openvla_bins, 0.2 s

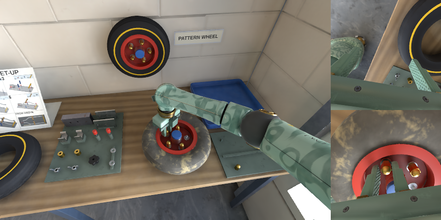R 5 91 694, 0 68 73, 68 -54 50, 24. L -590 235 429, 0 68 73, -32 -69 65, 96. Base. Head -9 47. Camera 675, 0 -68 -73

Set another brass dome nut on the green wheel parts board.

128 128 128 128 191 195 55 128 128 128 128 128 128 223 128 128 128 128 128
